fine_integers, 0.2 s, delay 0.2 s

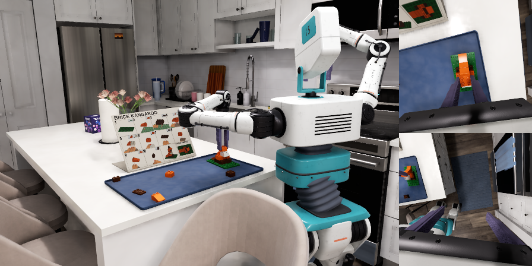R 355 -261 423, 0 0 -100, 0 -100 0, 128. L 457 218 92, 0 0 -100, 22 -97 0, 30. Base. Camera -1009 858 527, 92 -32 -22, -34 -94 -2
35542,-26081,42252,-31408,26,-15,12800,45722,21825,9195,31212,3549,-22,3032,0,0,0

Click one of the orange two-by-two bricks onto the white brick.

35544,-26077,42251,-31410,25,-14,12800,45725,21843,7780,31208,3544,-29,0,0,1,-2
